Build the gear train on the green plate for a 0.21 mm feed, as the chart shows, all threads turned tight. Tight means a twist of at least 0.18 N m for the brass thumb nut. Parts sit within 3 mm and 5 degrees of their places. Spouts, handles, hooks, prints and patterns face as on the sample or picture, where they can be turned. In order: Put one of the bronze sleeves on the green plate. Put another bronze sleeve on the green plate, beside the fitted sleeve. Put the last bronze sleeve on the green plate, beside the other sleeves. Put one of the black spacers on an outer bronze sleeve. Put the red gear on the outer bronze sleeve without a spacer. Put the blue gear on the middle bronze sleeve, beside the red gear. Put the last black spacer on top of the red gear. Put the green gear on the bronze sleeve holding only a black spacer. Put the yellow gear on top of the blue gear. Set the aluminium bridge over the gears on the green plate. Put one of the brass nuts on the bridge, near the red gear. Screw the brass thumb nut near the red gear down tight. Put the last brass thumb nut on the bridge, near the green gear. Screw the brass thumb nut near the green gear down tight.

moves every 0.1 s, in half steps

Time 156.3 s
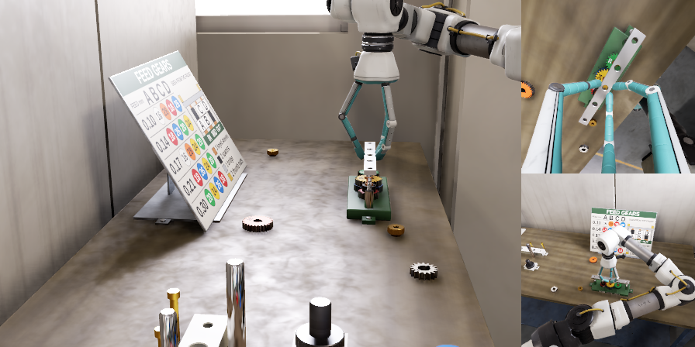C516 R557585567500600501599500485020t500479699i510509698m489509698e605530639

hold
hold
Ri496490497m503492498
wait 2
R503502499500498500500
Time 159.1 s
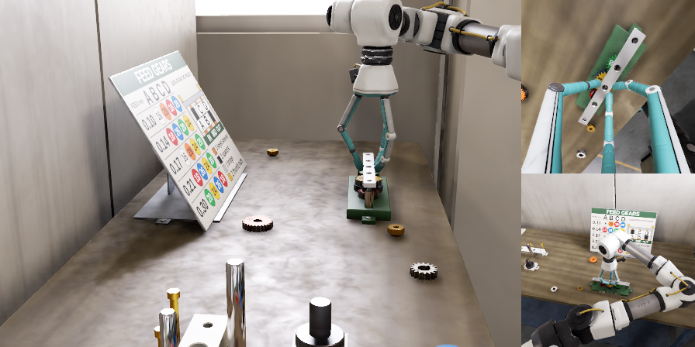C516 R557591567500600500599500487020t500478699i510509698m489509697e607529639

R504512500
R503512499
R503508499t500514496i497489498m501492499
hold
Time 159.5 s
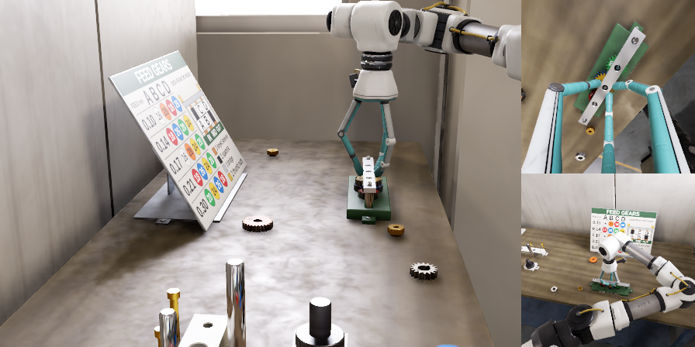C516 R557593567500600500599500487020t500478699i511509698m489509698e608529639

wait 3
R503500499t500507498i499495499m501496499
Rt500499500i500500501m500500501
Ri501500500m499500500
R503496499t500499500i502501500m498501500
R503484499t500499500i503501500m497501500
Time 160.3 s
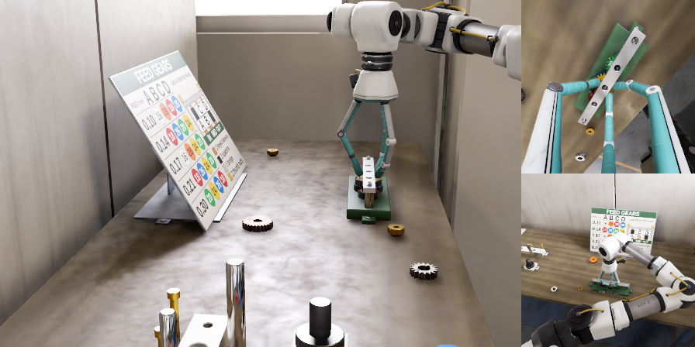C516 R557593567500600500599500487024t500476699i512510699m487510698e608529640

R504470498t500498500i503501500m497501500
R504458493501494506500t500493500i510504500m491504501
R506456483502484511500t500494500i510504500m491504501e492508497
R510462466507464523500t500498500m492503501e488514497
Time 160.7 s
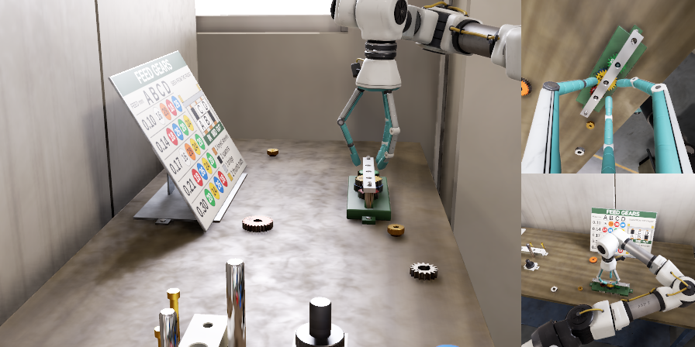C516 R557587566496600501600504492041t500470699i522514699m478514699e607529639

R513472446510442530500t500502500i504501501
R515480427512416529500t500502500
R516486411514398523500
R514492400516386515500
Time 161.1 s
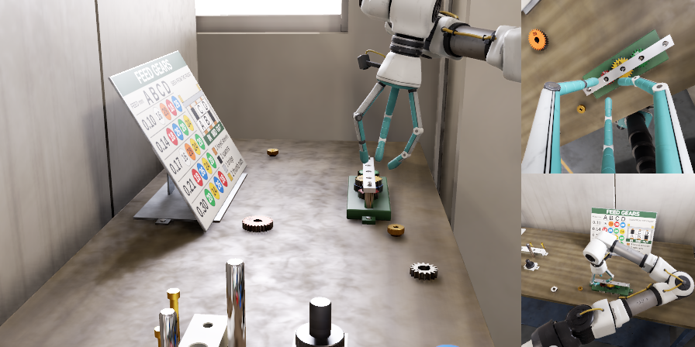C516 R558584553479598501589519541043t500472699i524515700m476514699e599531636

R510500398517382506500
R511506396519380503500
R510512398519380500500
R507518398517382492500
